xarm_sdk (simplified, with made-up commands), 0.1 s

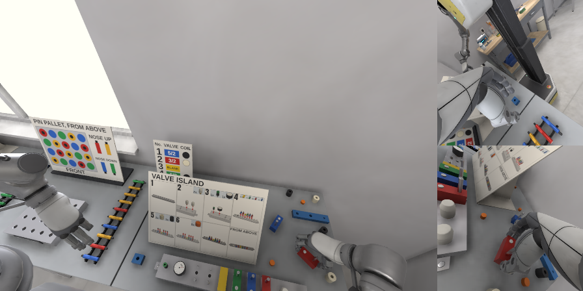R 381 -263 51, 1 1 -100, 64 76 1, 59, tips 12 13 134, 26 87 136, 6 87 135, -11 44 65. L 256 463 202, 0 0 -100, 36 93 0, 45, tips 14 -20 134, 26 -81 136, 6 -81 135, -11 -44 71. Base. Head 11 43. Camera 133 16 768, 72 13 -68, 18 -98 0
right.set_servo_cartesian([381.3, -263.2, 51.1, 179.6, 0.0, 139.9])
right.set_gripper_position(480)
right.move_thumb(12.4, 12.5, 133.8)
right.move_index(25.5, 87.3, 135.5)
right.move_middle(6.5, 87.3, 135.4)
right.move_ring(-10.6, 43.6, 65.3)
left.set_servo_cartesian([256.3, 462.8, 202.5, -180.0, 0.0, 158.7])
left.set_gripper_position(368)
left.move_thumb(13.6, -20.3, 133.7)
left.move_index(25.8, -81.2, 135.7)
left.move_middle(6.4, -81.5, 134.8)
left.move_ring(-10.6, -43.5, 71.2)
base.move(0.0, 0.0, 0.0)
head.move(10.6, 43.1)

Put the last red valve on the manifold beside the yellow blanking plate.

right.set_servo_cartesian([373.1, -231.7, 76.5, 179.6, 0.0, 155.0])
right.set_gripper_position(361)
right.move_thumb(13.4, 35.6, 130.8)
right.move_index(24.7, 75.0, 134.4)
right.move_middle(6.0, 76.1, 133.2)
right.move_ring(-10.5, 44.6, 62.3)
left.set_servo_cartesian([256.6, 462.8, 202.3, -180.0, 0.0, 158.7])
left.move_thumb(13.2, -19.7, 133.9)
left.move_index(26.0, -81.6, 135.6)
left.move_middle(6.4, -82.2, 134.7)
left.move_ring(-10.5, -43.5, 71.3)
base.move(0.2, 0.0, 0.0)
